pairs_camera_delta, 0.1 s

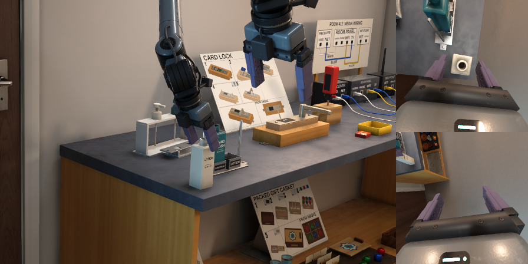R 149 -84 1184, 18 79 58, 74 28 -61, 94. L 15 26 1748, 28 80 53, 69 22 -69, 70. Camera 580, 6 -97 -25

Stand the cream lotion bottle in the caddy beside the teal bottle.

R: position x=+0 y=+0 z=+0 rotation rx=+0.0 ry=-0.1 rz=+0.0 | L: position x=+2 y=+11 z=+5 rotation rx=-0.1 ry=+0.0 rz=+0.0 grip=-40
